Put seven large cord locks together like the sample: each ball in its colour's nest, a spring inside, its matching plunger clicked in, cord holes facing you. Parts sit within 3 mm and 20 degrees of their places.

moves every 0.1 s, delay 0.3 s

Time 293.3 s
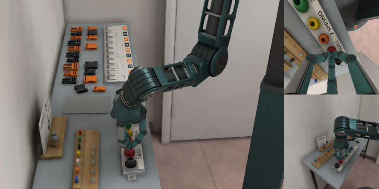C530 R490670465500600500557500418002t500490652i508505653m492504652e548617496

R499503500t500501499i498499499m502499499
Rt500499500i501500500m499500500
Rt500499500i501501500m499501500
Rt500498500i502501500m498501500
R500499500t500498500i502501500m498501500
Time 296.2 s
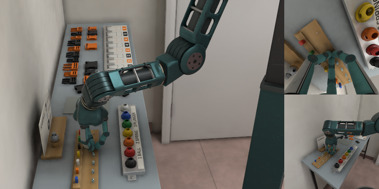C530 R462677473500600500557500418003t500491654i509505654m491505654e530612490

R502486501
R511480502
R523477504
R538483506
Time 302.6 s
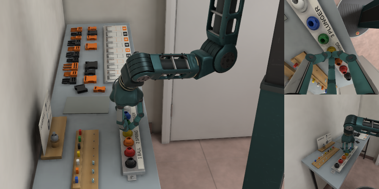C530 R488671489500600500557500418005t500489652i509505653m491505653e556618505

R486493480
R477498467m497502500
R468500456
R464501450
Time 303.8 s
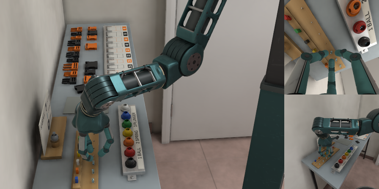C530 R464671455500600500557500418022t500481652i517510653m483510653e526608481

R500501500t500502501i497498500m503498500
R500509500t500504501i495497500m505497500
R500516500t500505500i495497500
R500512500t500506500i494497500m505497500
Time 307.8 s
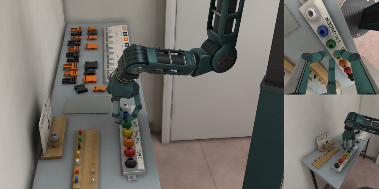C530 R484668493500600500557500418020t500482653i516509653m484509653e556618505

R475500438
R477500440
R479502445
R484507460
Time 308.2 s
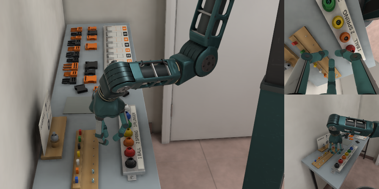C530 R473668468500600501557500418021t500481652i517510652m483510653e539615493

R491511477
R497508491
R499503498
hold
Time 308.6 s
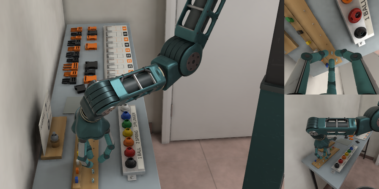C530 R465670447500600501557500418022t500481652i517510652m483510653e525606477

hold
R500509500t500503500i498499500m503498500
R501517500t500505500i496498500m505497500
R501513501t500505500
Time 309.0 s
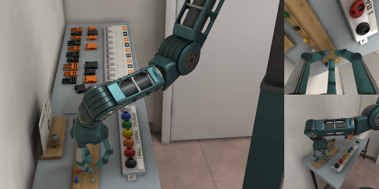C530 R465672446500600500557500418022t500481652i517510652m483510653e523604475

R500505501t500505500i496498500m505497500
Rt500505500i496498500m505497500
R500500500t500505500i496498500m505497500
Rt500505500i496498500m505497499
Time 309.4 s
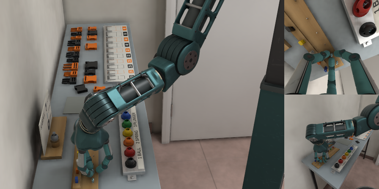C530 R465677446500600500557500418012t500486653i513508652m488507653e523604475

Rt500505500i496498500m505497499
Rt500502498i497498498m504498497
R500499500t500505496i493496495m508496495
R500493500
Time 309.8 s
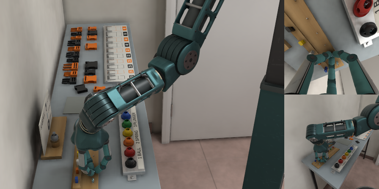C530 R465677446500600500557500418003t500491653i510506653m492505653e523604474

R501485503
R504479514
R509477528
R513483543
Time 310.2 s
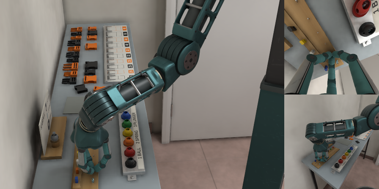C530 R465675446500600500557500418002t500492652i510506652m493504652e523604475

R517492553
R518498559
R518500559
R518501558
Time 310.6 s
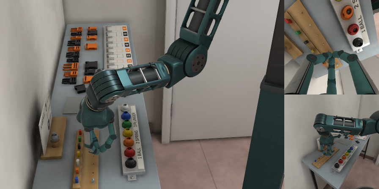C530 R469667460500600500557500418002t500492652i510506652m493504652e530610484

R518501557
R518500557
R517500556
R515501551
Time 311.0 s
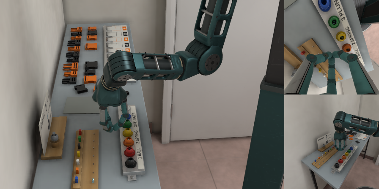C530 R477667485500600499557499418002t500492652i510506652m493504652e544616499

R513503542
R508507526
R504510512
R501507503
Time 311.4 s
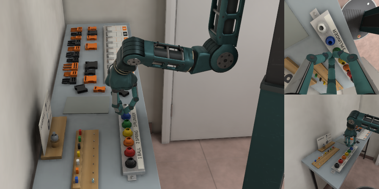C530 R484667508500600499557499418002t500492652i510506652m493504652e557618506

R500503500
hold
hold
R498501500t500503498i495497497m505498497
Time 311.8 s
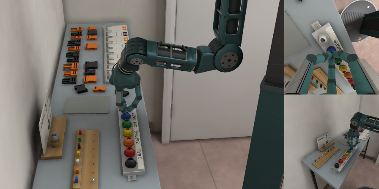C530 R486670513500600500557500418002t500492652i510506652m493504652e561618506

R497502501t500501499i498499499m502499499
R498502501t500499500i501500500m499500500
Rt500499500i501501500m499501500
Rt500498500i502501500m498501500
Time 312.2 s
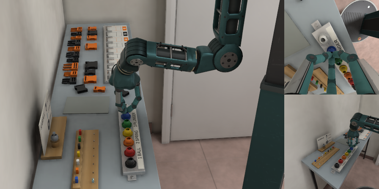C530 R485670513500600500557500418002t500491652i510506652m493504652e561618506

R500499499t500498500i502501500m498501500
R500495497t500494500i505503500m494504500
R498491493t500492500i506503500m492504500
R495493480i503502500
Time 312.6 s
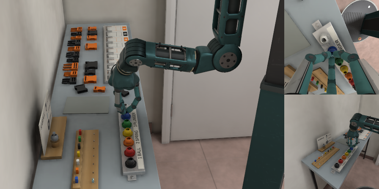C530 R485671513500600500557500418006t500489652i512507652m491505652e560618506

R491498465
R487500451
R485500443
R485500440
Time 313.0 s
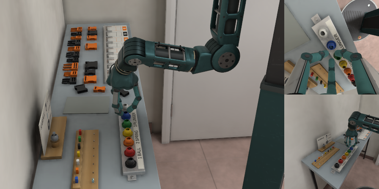C530 R483668507500600500557500418021t500481652i516509652m484509652e558618506

R485500441
R485500441
R485500441
R485499441
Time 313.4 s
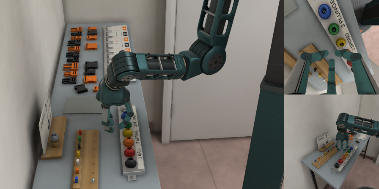C530 R477668483500600501557501418021t500481652i516509652m483510652e547617501

R486500441
R486501443
R487503449
R491507464
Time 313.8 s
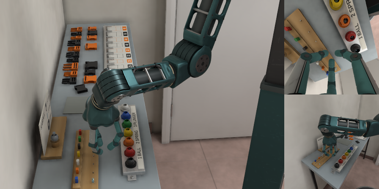C530 R471668457500600501557500418022t500481652i516509652m483510652e533612486

R495511480
R499508492
hold
hold
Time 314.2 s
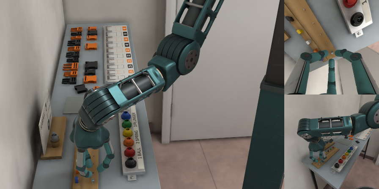C530 R466671438500600501557500418022t500481652i516509652m483510653e522602471

hold
hold
hold
R499509501t500504501i497498501m504497500
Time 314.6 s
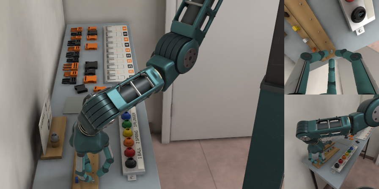C530 R466672437500600500557500418022t500481652i516509652m483510653e521600468

R500517501
R500514500t500505500i496498500m505497500
Rt500506500i495497500m505497500
Rt500506500i495497500m505497500
R500500500t500505500i495497500m505497500
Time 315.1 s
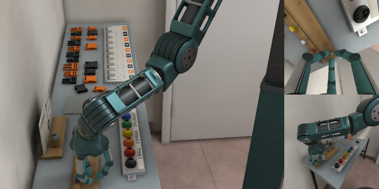C530 R466675437500600500557500418016t500484653i515508653m486508653e520599468

Rt500506500i495497500m505497500
Rt500502499i497499499m502499499
Rt500505497i493496496m506496496
R500499500t500506496i491495494m508495494
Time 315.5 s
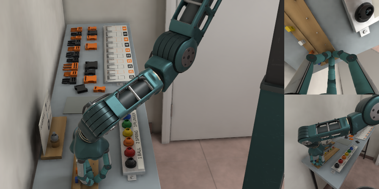C530 R466677437500600500557500418004t500490653i510506653m491505653e520599467

R500492501i492496495
R501484504m507496496
R503478518
R507476534
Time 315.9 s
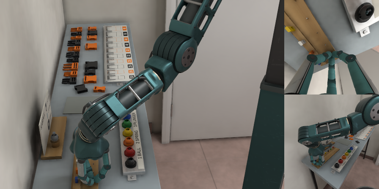C530 R466677437500600500557500418002t500491653i508505653m492505653e520599467

R511484549
R513494559
R514500563
R514500563
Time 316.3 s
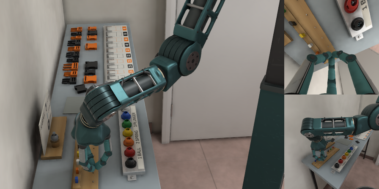C530 R467668444500600500557500418002t500491653i508505653m492505653e525605475

R513500563
R513501562
R514501562
R514500562
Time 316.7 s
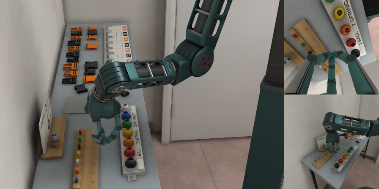C530 R473667470500600499557499418002t500491653i508505653m492505653e537614492

R513500562
R513501561
R512501556
R510502548
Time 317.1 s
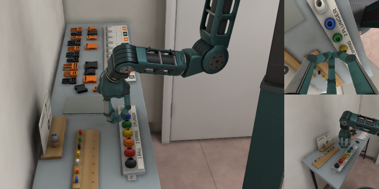C530 R479667497500600499557499418002t500492653i508505653m492505653e551618504

R506507531
R503510515
R501508504
hold
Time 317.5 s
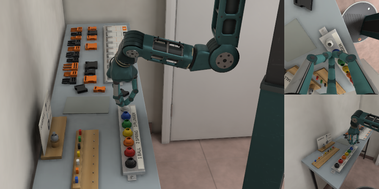C530 R484667521500600499557499418002t500492653i508505653m492505653e559618506

hold
hold
R499501501t500504498i495497497m505497497
R499502501t500501499i498499499m502499499
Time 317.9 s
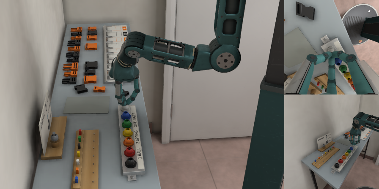C530 R485670525500600500557500418002t500492653i508505653m492505653e560618506

Rt500499500i501500500m499500500
R500501500t500499500m499501500
Rt500498500i502501500m498501500
R500499500t500498500m498501500
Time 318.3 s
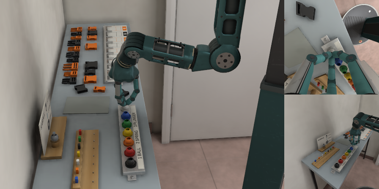C530 R484671525500600500557500418003t500491653i509505653m492505653e560618506

R500494499t500494500i505503500m495503500
R501489495500499500500t500490500i509505500m491505500
R502489482500495500500t500487500i511506500m489506500
R503493468500492500500t500491500
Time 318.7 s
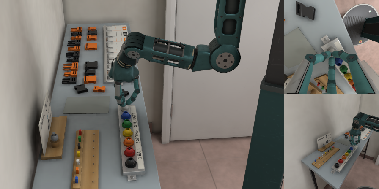C530 R484670525500600500557500418008t500488653i511506653m489506653e560618506

R504496455500489500500
R505498446500487500500
R505500442499486500500
R505501442499486500500
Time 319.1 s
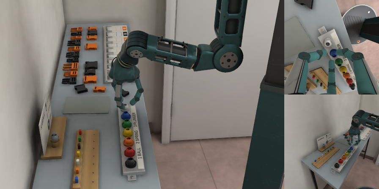C530 R485666515500600500564500423032t500475653i521512653m479512653e561618506

R505501442499486499500
R505500442499486499500
R505500445499487500500
R504501451499488500500
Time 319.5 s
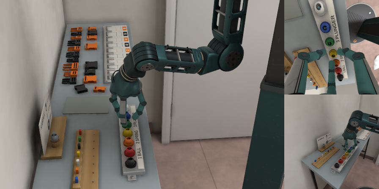C530 R487666491500600501578501438034t500475653i522513653m478513653e561618507

R503504464499491500500
R502505478499495499500
R500504491499498499500
R500501498499499500500
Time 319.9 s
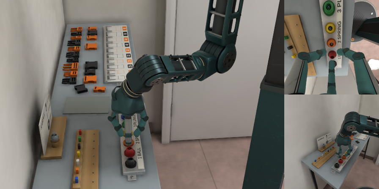C530 R489667469499600501589501454034t500475653i522513653m478513653e555618504

R500500500
hold
R500500500500499500500
R500501500500493500500
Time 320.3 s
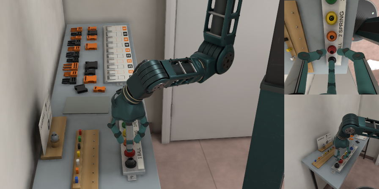C530 R490668465500600500590500456034t500475653i522513653m478513653e553618502

R500502501500487500500
R500502501500484500500
R500502500500484500500
R500502500500484500500
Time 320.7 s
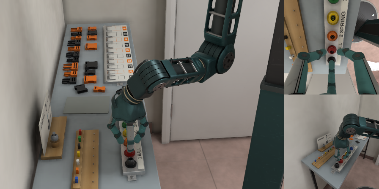C530 R490668465500600500593500463034t500475653i522513653m478513653e554618503

R500503500500485500500
R500507500500490500500
R500510500
R500511500
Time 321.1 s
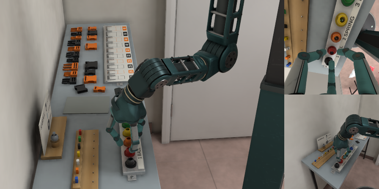C530 R490669465500600500599500486034t500475653i522513653m478513653e556618505

R500509500
R500506500
hold
R500501500
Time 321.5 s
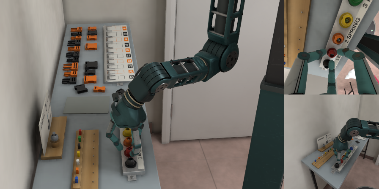C530 R490673465500600500600500492034t500475653i522513653m478513653e557618506

hold
hold
hold
Rt500506500i495497500m505497500
hold
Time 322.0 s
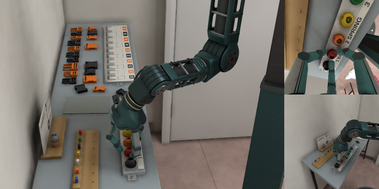C530 R490674465500600500600500492034t500475653i522513653m478513653e558618506

Rt500506500i494497500m505497500
Rt500506500i494497500m505497500
Rt500506500i494497500m505497500
Rt500501500i499499499m505497500
Rt500504498i494496496m505497497
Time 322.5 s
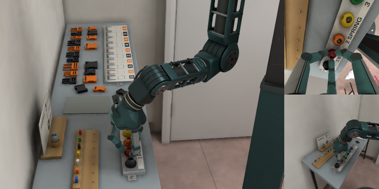C530 R490674465500600500600500492022t500481653i517510653m483510653e558618506

Rt500507496i490494494m508495495
R500498500t500506497i491495496m506497496
R500493500
R500490501496502501500
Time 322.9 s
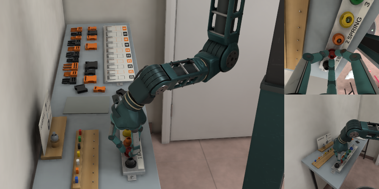C530 R490674465500600500600500492019t500483653i517510653m485509653e558618506

R501491502491506504500
R501493503487509506500
R502495503486509507500
R502495503486509507500
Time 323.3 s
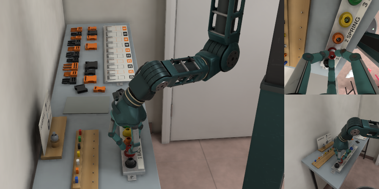C530 R490671465499600496599501489018t500484653i516509653m485509653e558618506

R502496502486509507500
R502496502486510508500
R502496502487510509500
R502497502487509509500
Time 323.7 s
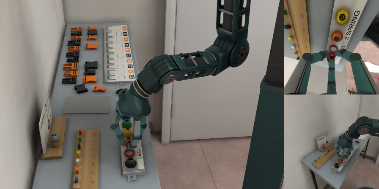C530 R490669466487596477597507475018t500484653i516509653m485509653e567617513

R502497502487509509500
R502498502488510509500
R503499501488510510500
R503501501488509511500
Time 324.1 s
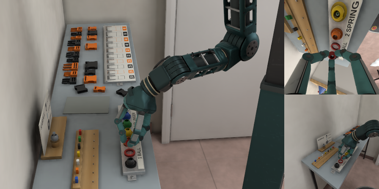C530 R490667466471588461591513460018t500484653i516509653m485509653e576615519

R502502501489509511500
R501501500491507509500
hold
R499499499501499499500
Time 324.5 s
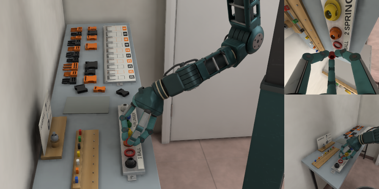C530 R491667466453574453582518445018t500484653i516509653m485509653e581612526

R498499499507495493500
R498498499510492490500
R497498499511491489500
R497500499512491489500
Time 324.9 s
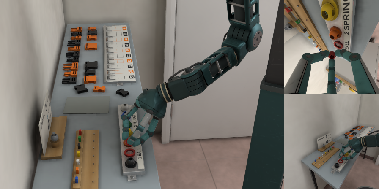C530 R491667466449571452580519443018t500484653i516509653m485509653e581612529

R498502499512490490500
R498503498513490491500
R498503498513490491500
R498504498514490491500
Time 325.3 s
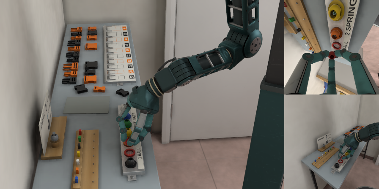C530 R490667466467585459589513456018t500484653i516509653m485509653e579614522

R498504499514491492500
R498504498514491492500
R498504498514491492500
R498504497514490493500
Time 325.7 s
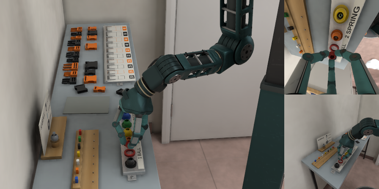C530 R490669465484595473596508472018t500484653i516509653m485509653e571616515

R499505497514490494500
R499506498511493496500
R500507499506497498500m507498497
R500506500
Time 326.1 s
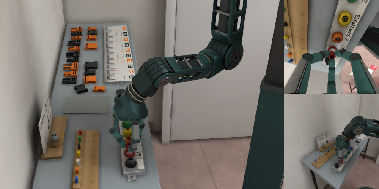C530 R490671465497600492599502487018t500484653i516509653m485509653e561618509

Rm507498497
Rm507498497
Rm507498497
Rm507498497
